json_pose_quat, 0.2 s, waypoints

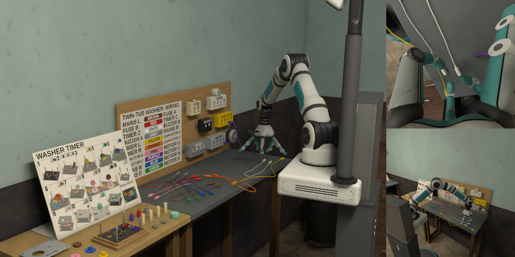R 425 -461 55, -2 6 -100, 19 -98 -6, 41, tips 0 -29 132, 112 -36 130, 17 23 132, -17 23 132, -111 -36 131. Base. Camera -268 1811 721, 42 -88 -22, -90 -43 0
{"arm": {"position": [0.425, -0.461, 0.055], "rotation": [0.031, -0.995, -0.093, 0.005], "gripper": 0.041, "thumb": [0.000, -0.029, 0.132], "index": [0.112, -0.036, 0.130], "middle": [0.017, 0.023, 0.132], "ring": [-0.017, 0.023, 0.132], "little": [-0.111, -0.036, 0.131]}, "base": [0.000, 0.000, 0.000]}

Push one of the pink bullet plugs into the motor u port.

{"arm": {"position": [0.425, -0.460, 0.055], "gripper": 0.038, "thumb": [0.000, -0.029, 0.133], "index": [0.112, -0.037, 0.130], "middle": [0.017, 0.022, 0.132], "ring": [-0.016, 0.021, 0.132], "little": [-0.112, -0.036, 0.130]}}
